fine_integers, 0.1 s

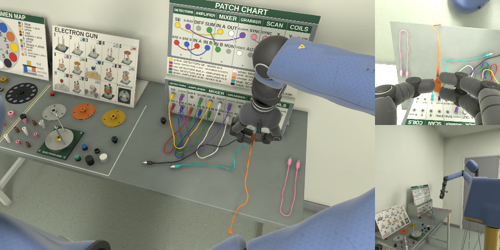R 638 -335 1113, 16 1 -99, -2 100 0, 5, tips 0 -15 158, 15 11 159, -15 14 160. Base. Camera 24 -310 1843, 63 19 -75, 29 -96 0
63809,-33460,111268,-320,29783,90,496,0,-1504,15840,1517,1106,15916,-1517,1378,16049,0,0,0

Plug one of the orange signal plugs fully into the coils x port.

66120,-36605,107253,-307,29710,24,0,0,-1022,15558,1517,862,15776,-1517,955,15804,-7,-1,-5
